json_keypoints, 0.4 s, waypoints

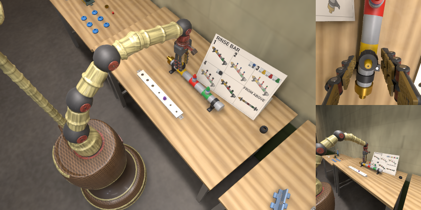R 725 16 116, 0 0 -100, -98 -19 0, 50. Base. Camera 163 -658 1208, 23 43 -87, 81 -58 -7
{"arm": {"points": [725.2, 16.3, 235.8, 759.8, 23.1, 115.8, 690.7, 9.8, 115.8]}, "base": [0.0, 0.0, 0.000]}

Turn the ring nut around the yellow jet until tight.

{"arm": {"points": [725.7, 16.8, 236.0, 747.9, 20.9, 116.0, 703.4, 12.7, 116.0]}, "base": [0.2, -0.2, 0.000]}
